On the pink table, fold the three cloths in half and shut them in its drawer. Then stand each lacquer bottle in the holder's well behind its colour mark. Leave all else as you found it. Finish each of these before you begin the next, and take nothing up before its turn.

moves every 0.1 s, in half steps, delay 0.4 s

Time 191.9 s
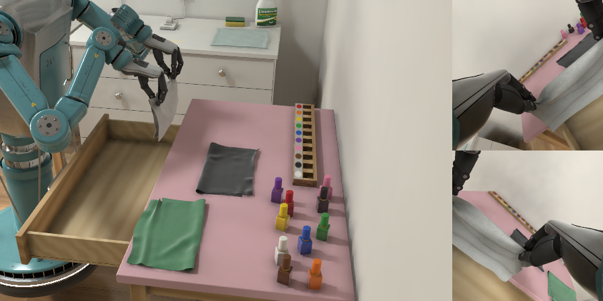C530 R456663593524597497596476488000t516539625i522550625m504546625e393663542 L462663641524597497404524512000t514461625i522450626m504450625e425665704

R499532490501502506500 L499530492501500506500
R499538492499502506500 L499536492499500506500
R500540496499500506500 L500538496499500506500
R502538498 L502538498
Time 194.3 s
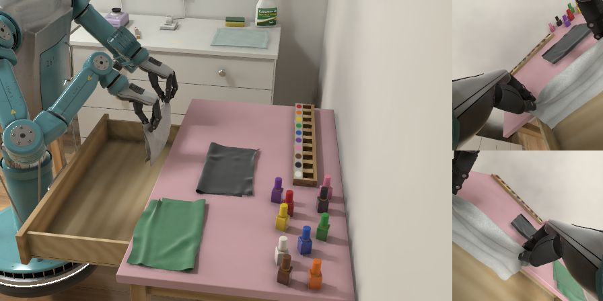C530 R452679585516599498598483487000t516539625i522550625m504546625e381666535 L459679632516599498402516513000t514461625i522450626m504450625e420671700

R504530498502500504500 L506532499500500504500
R504534498 L504532498500500504500
R504534500500500502500 L502534500e495504510
R502534500500500502500 L500534500500500502500
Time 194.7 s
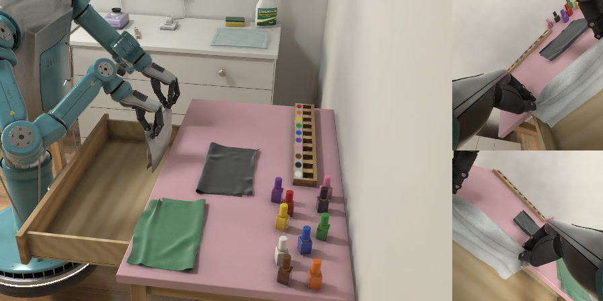C530 R453684584514599498598486487000t516539625i522550625m504546625e380666535 L460684631514599498402514513000t514461625i522450626m504450625e419672701

R496530500 L496530502
R486526503 L488526501
R474522504e481500492 L476522504
R465520505 L463520505
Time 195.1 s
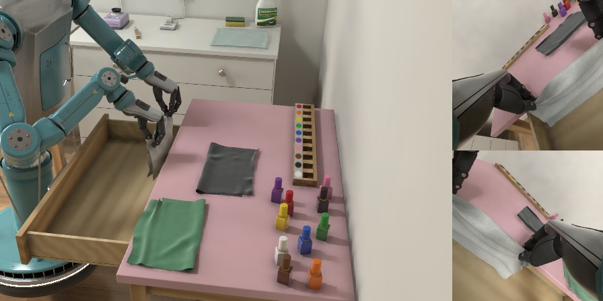C530 R454691583511599498598489487000t516539625i522550625m504546625e378668535 L461691631511599498401511513000t514461625i522450626m504450625e417673702

R461520505500500502500 L461520505500500502500
R463520505 L463522505
R466522503500500502500 L465522505502500502500
R465522505 L463522505
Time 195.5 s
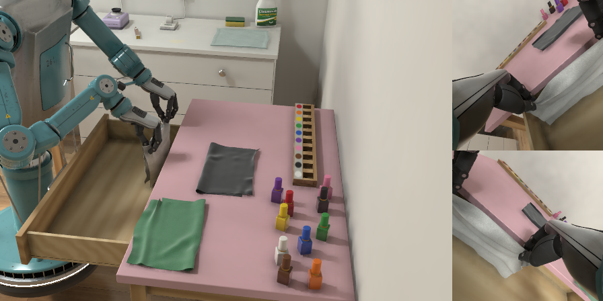C530 R450697584511599498599489487000t516539625i522550625m504546625e374669535 L457697632511599498401511513000t514461625i522450626m504450625e415676704

R465522505500500502500 L465522505
R465522505 L465522505500500502500
R468524503500500502500 L467522505
R467526505 L468526503
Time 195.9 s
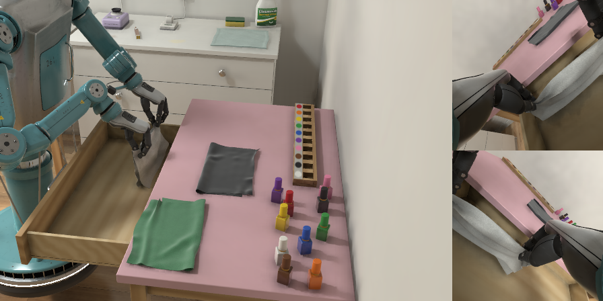C530 R443701585510600499599490487000t516539624i522550625m504546625e368670533 L449701633510600499401510513000t514461625i522450626m504450625e410679706

R469526505 L470526503e485508511
R470526503 L470526503
R472526503 L472526503
R472526503 L472526503
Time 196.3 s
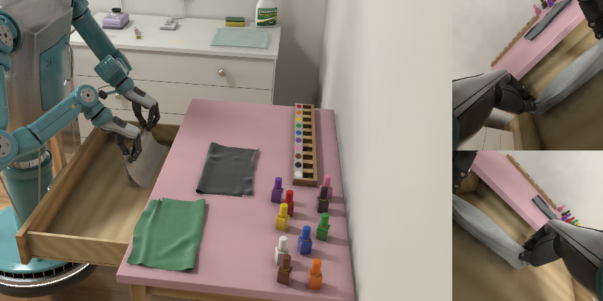C530 R435706586509600498599491487000t516539624i522550625m504546625e362671532 L442706634509600499401509513000t514461625i522450626m504450625e406682707

R474524504 L474524504
R474524504502500502500 L474524504502500502500
R476524504 L476524504
R476524504500500502500 L476524504500500502500
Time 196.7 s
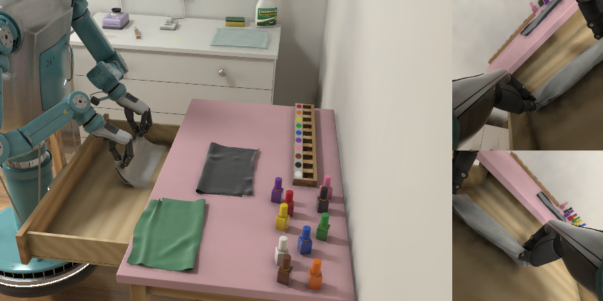C530 R429712587509600499599491487000t516539624i522550625m504546625e357672532 L435712634509600498401509513000t514461625i522450626m504450625e402684710

R476518504 L476518504500500502500
R476512502500500502500 L476512504
R476510502 L478508502
R478508502e491494493 L478508502
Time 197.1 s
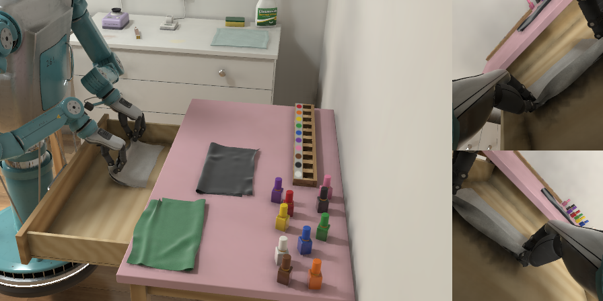C530 R424717587508600499599492487000t516539624i522550625m504546625e352672532 L430717635508600499401508513000t514461625i522450626m504450625e398686711

R478504504 L478506502
R482502502 L482504502e498500504
R488502501 L490500503
L496500502
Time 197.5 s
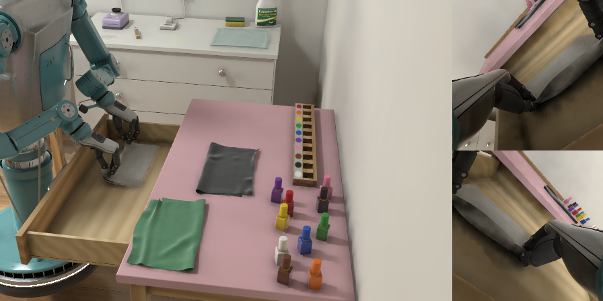C530 R418720588507600499599493487000t516539624i522550625m504546625e348672532 L425719636507600499401507513000t514461625i522450626m504450625e395687712

hold
hold
R500500500500500502500t505538479m501488492 L500500500500500502500
R502500500502500504500t503528486i498483491m500495495 L502500500500500504500t505469485i498518491m501506495
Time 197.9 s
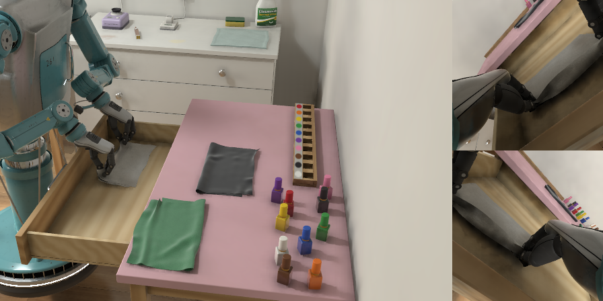C530 R415720589507600499599493487000t516539624i522550625m504546625e346671531 L422720637507600499401507513000t514461625i522450626m504450625e394687713

R502500500501500508500t500506496i499502498m500510499 L502500500501500508500t502493495i499499498m500493498
R502500500501500512500t500489500i500516501m500515501 L502500500503500512500t501511499i500485501m500484500
R500500500501500514500t500485501i501517500m500520501 L500498500503500514500t502514499i501484499m500484500
R498498500503500514500t500484502i500515500m501515501 L498496500501502514500t501516500i500484499m500488501
R494496501503500514500t500493500i500505499m501507500 L494496499501502514500t500507500i500494499m500496500
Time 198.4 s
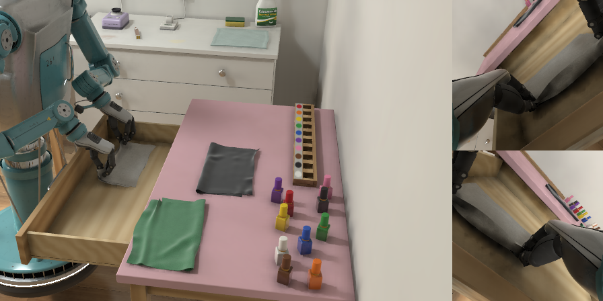C530 R415720589505600500599495487000t515540624i521551626m503547625e347671531 L422720637505600499401505513000t514461625i521449626m504449625e394687713

R490496503503500514500t500499500 L490498501503500514500
R488496503501500512500 L486498501503498512500t500499501i500501501
R486496501501500510500 L486496503501500510500
R488492501 L488492503
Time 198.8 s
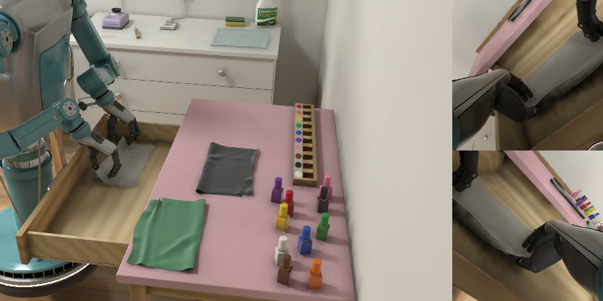C530 R415720589495600501599505487027t515526624i521568625m504567625e350671531 L421720637495600500401495513028t515474624i521432625m504432625e394687711

R492486499 L492486501i500501500
R500478500498500496500 L500478498500500496500
R510472499499500492500 L510470497499500492500
R524466498499500490500 L524466496499500490500
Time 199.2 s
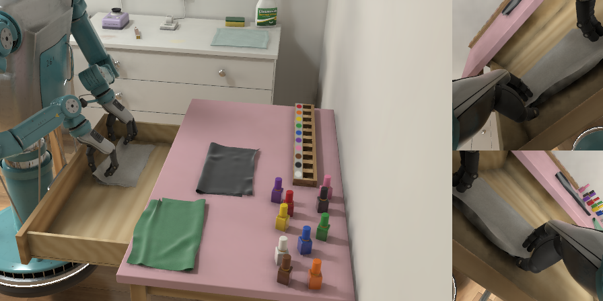C530 R411719589486599502598514487027t515526624i521568625m505568625e351671531 L418719637486599502402486513027t515474624i521432626m504432625e394688710

R537464495499500486500 L537464495499500488500e529488493
R547466494498500482500 L547466494498500482500e532486497
R547472494496500480500 L547472494498500480500
R530484497 L530484497497500486500
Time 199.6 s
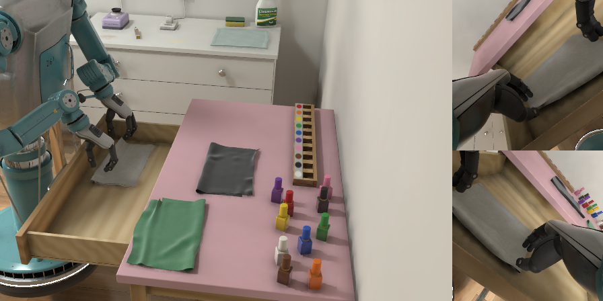C530 R412715589489599501599511487027t515526624i521568625m505568625e352671531 L418715637489599501402489513027t515474625i521433626m504432625e395687709

hold
R500500498500500498500
L500500500
R500500500
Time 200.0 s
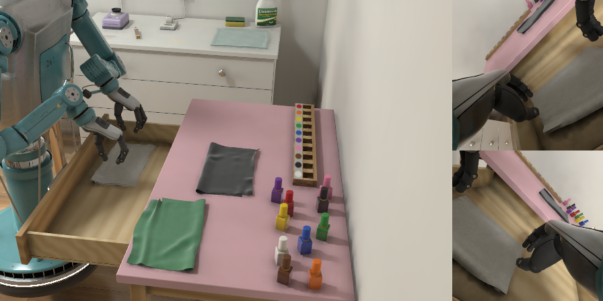C530 R422707588503600499599497487027t515526624i521568625m505568625e355671531 L428707635502600500401502513027t515474625i521433626m504432625e401685708

hold
hold
R510488501500500498500 L510488501500500498500
R520476502500500496500 L520476502500500496500
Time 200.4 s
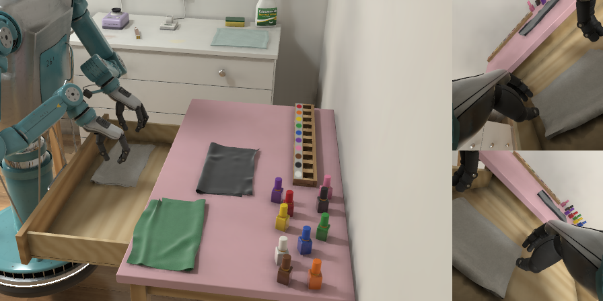C530 R423707588504600499599496487027t515526624i521568625m505568625e355671531 L429707635503600499401504513027t515474625i521433626m504432625e401685708

R528468503498500496500 L528470503499500494500
R532466505499500494500e534500507 L532466505499500494500
R538464505499500492500 L538464505499500494500
R542464506499500492500 L542464506499500492500
R547466508499500492500 L545466508499498492500
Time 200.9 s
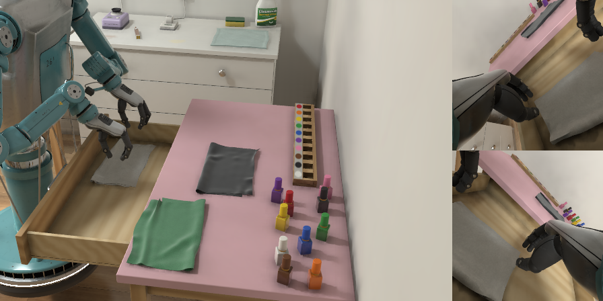C530 R425704588505600499599494487027t515526624i521568625m505568625e357671531 L432704636505600499401505513027t515474625i521433626m504432625e402684708

R551468509499500492500 L549468508501500492500
R555472511 L555472511501500494500e531478509
R559474513 L561474514e531476511
R563476514 L565476516e529478513
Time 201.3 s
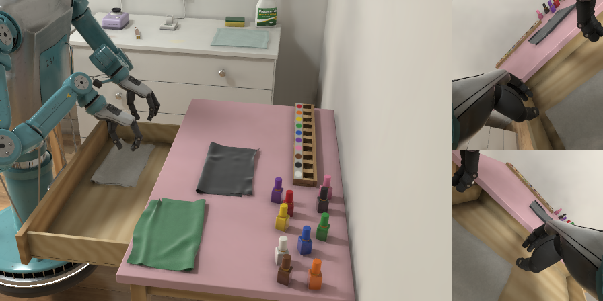C530 R434696589511599498599489487027t515526624i521568625m505568625e364671533 L440696637511599498401511513027t515474625i521433626m504432625e407681708

R567476516 L567476516e525478510
R569478516 L569478516e525476512
R571480518 L571482518
R571486518 L571488518
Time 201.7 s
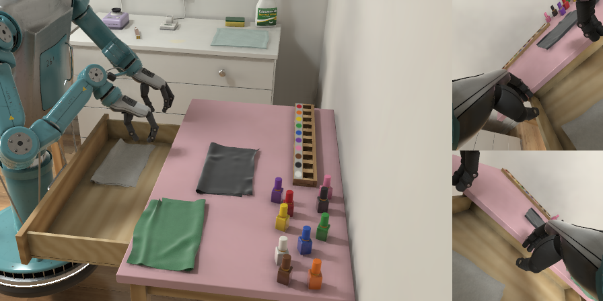C530 R446690591513599498598486487027t515526624i521568625m505568625e375672538 L453690639514599498402514513027t515474625i521433626m504432625e413677710

R571490516 L571492516
R569494512 L569494512
R567498512e540482526 L567498512500500502500
R565502510502500500500 L565500512
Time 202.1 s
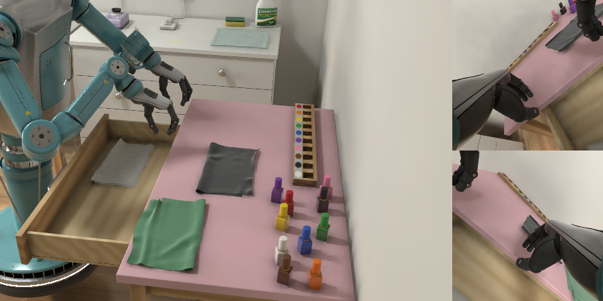C530 R461686595513599498598487487027t515526624i521568625m505568625e387671545 L467686643514599499402514513027t515474625i521433626m504432625e418672712

R563502510502500502500 L563502510500500502500
R560502507 L560504507
R556504507500500500500 L556504507
R552506507500500500500 L552506507500500500500
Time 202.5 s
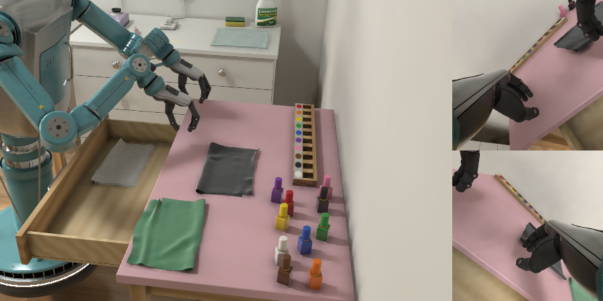C530 R476685598513599498598487487027t515526624i521568625m505568625e396668552 L482685646512599499402512513027t515474625i521433626m504432625e422668712

R548508506 L550506506500500502500
R544508504500500500500 L544508506
R536506503 L536508503e512484495
R520504502 L520504502
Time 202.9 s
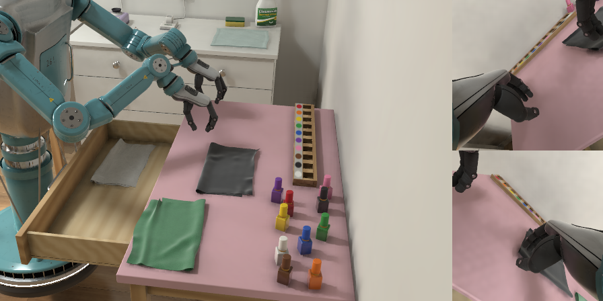C530 R488686600511599499599489487027t515526624i521568625m505568625e404664558 L494686647511599499402511513027t515474625i521433626m504432625e426664710

hold
hold
R500500500500500500500
hold
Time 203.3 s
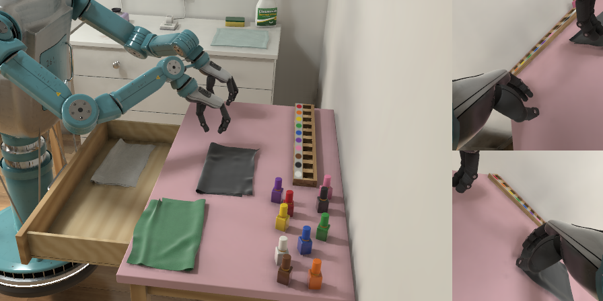C530 R497688601510599499599490487027t515526624i521568625m505568625e408660564 L503688648510599499401510513027t515474625i521433626m504432625e429660708

hold
hold
B501493500
B501481500
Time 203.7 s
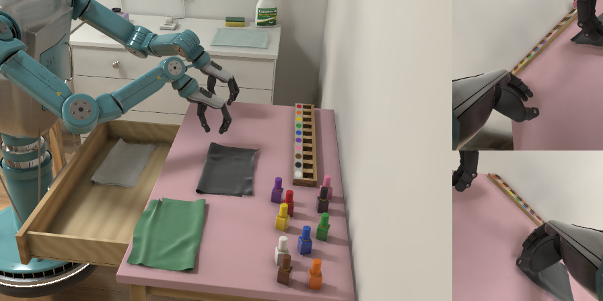C530 R497688600510599499599490487027t515526624i521568625m505568625e409660564 L503688649511599499401511513027t515474625i521433626m504432625e429660708

B500468500
B499456499
B500447499
R500500498 L500500498 B500442500
B500440500
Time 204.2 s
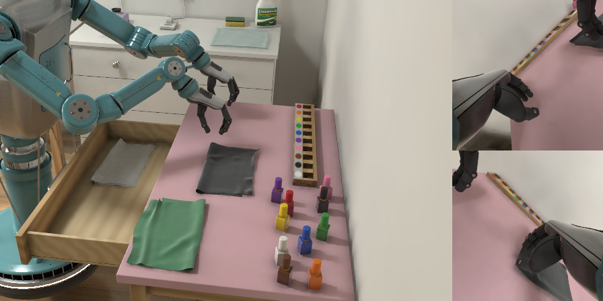C530 R497688599510599498599489487027t515526624i521568625m505568625e409660561 L503688647511599498401511513027t515474625i521433626m504432625e429660705

B500440499
B500444499
B500451500
B500460500
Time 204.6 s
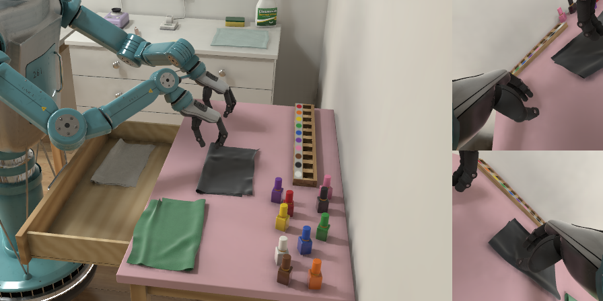C530 R494688578510599498599489487027t515526624i521568625m505568625e405660538 L500688626511599499401511513027t515474625i521433626m504432625e426660682

B500471500
B500484500
hold
hold
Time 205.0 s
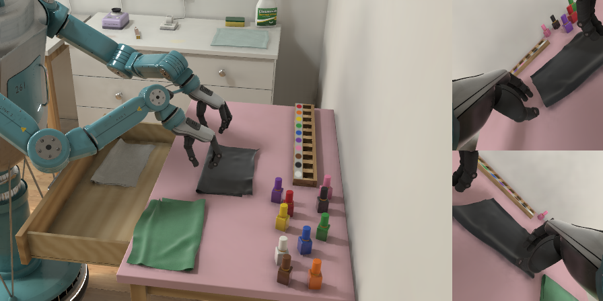C530 R490688549510599499599490487027t515526624i521568625m505568625e401660514 L496688597511599499401511513027t515474625i521433626m504432625e422660657

hold
hold
hold
hold
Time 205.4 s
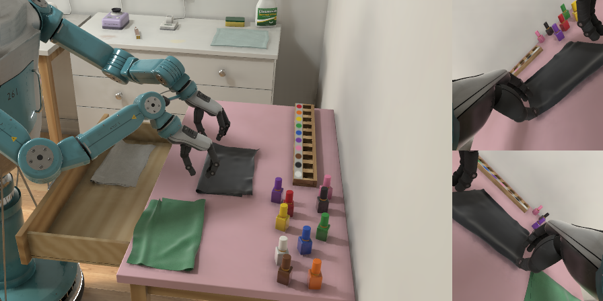C530 R488688541510599499599489487027t515526624i521568625m505568625e400660505 L495688589511599499401511513027t515474625i521433626m504432625e421660649

R502510500500500502500 L502510500500500502500
R504520500500500504500 L502520498500500504500
R504526500502500504500 L504526498500500504500
R504526498502498504500 L504526498502498504500
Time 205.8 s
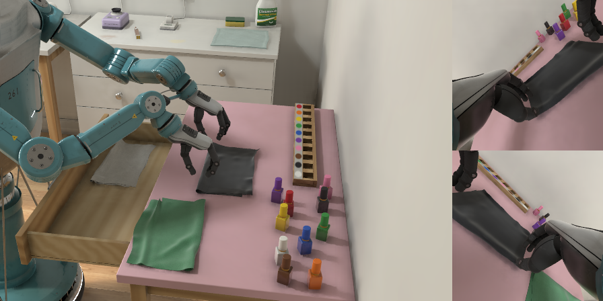C530 R488688542510599499599490487027t515526624i521568625m505568625e400660506 L495688590511599499401511513027t515474625i521433626m504432625e421660649

R502524498 L502524500
R500520500 L500520500500500502500
R500516500 L500516500
R500512500 L500512500
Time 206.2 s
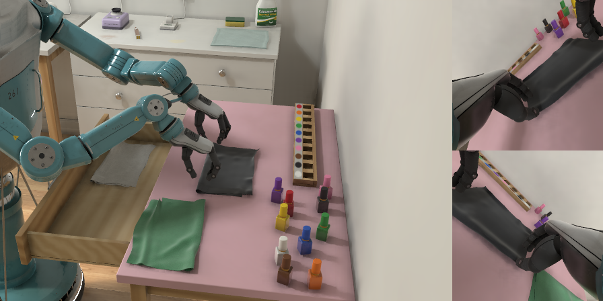C530 R489691542508600499599492487027t515526624i521568625m505568625e400661507 L496691589508600498401509513027t515474625i521433626m504432625e421660648

R500510500 L500510500
R500508500 L500508500
hold
hold
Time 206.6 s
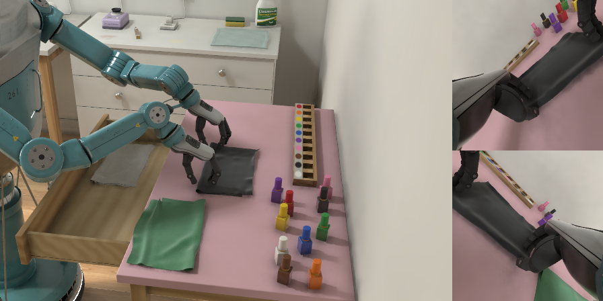C530 R489695542507600499599493487027t515526624i521568625m505568625e400662507 L496695589507600499401507513027t515474625i521433626m504432625e420661647

hold
Rt500505500i500497500m499495500 Lt500495500i500505500m500504501
hold
Rt500505500i500496500m500495500 Lt500494500i500506500m500505500
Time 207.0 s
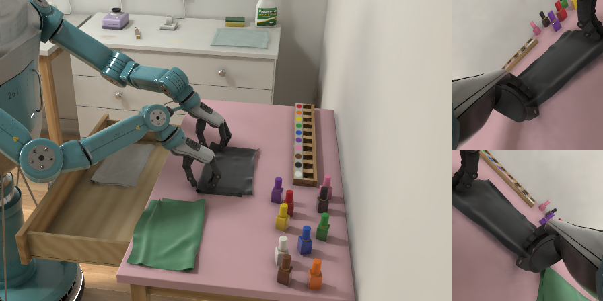C530 R489697542507600499599493487027t515526624i521568625m505568625e400662507 L496697589507600499401507513027t515474625i521433626m504432625e420662647

Rt500504500i500496500m500495500 Lt500495500i500506500m500506500
Rt500504500m500495500 Lt500495500i500506500m500506500
Rt500504500i500496500m500495500 Lt500495500i500506500m500505500
Rt500504500i500496500m500495500 Lt500495500i500506500m500506500
Rt500504500i500496500m500495500 Lt500494500i500506500m500506500
